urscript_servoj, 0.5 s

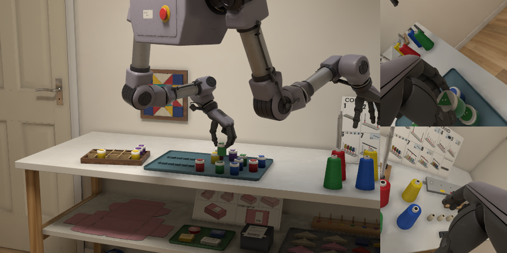R joints 18 0 95 0 -76 0, 576 -268 262, 0 0 -100, 100 0 0, 96, tips 15 -12 123, 26 105 124, 5 106 125, -16 106 122, -40 102 103. L joints -6 13 103 46 -80 -65, 382 240 123, 0 0 -100, -39 92 0, 31, tips 15 -23 124, 23 -70 125, 5 -68 125, -12 -42 56, -28 -40 51. Torso joints 738. Base. Camera -960 -1298 610, 60 78 -20, 79 -61 0
servoj([0.3158, -0.0083, 1.6623, -0.0071, -1.3326, -0.0005]) # right
rq_move(0) # right
set_thumb([0.015, -0.012, 0.123]) # right
set_index([0.026, 0.105, 0.124]) # right
set_middle([0.005, 0.106, 0.125]) # right
set_ring([-0.016, 0.106, 0.122]) # right
set_little([-0.040, 0.102, 0.103]) # right
servoj([-0.0975, 0.2226, 1.7951, 0.8050, -1.4031, -1.1306]) # left
rq_move(174) # left
set_thumb([0.015, -0.023, 0.124]) # left
set_index([0.023, -0.070, 0.125]) # left
set_middle([0.005, -0.068, 0.125]) # left
set_ring([-0.012, -0.042, 0.056]) # left
set_little([-0.028, -0.040, 0.051]) # left
set_torso([0.738])
set_base([0.000, 0.000, 0.0000])

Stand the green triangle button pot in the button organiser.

servoj([0.3154, -0.0094, 1.6622, -0.0090, -1.3317, -0.0008]) # right
servoj([-0.2964, 0.3553, 1.9162, 0.7730, -1.1075, -0.7675]) # left
rq_move(213) # left
set_thumb([0.016, -0.034, 0.122]) # left
set_index([0.023, -0.064, 0.124]) # left
set_middle([0.005, -0.063, 0.124]) # left
set_ring([-0.012, -0.043, 0.056]) # left
